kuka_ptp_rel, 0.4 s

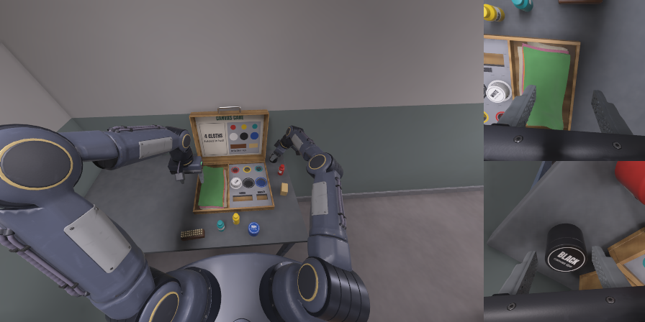R joints 16 80 23 26 -27 63 -59, 729 -245 46, 20 27 -94, -79 61 0, 66. L joints -20 23 -12 105 -18 56 20, 436 180 233, 1 1 -100, 0 100 1, 69. Torso joints 570. Base. Head -3 49. Camera 52 -4 781, 66 -3 -75, -5 -100 0

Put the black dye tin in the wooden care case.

R: PTP_REL {A1 -0.12, A2 0.90, A3 -0.08, A4 -0.65, A5 0.02, A6 -0.31, A7 -0.13}
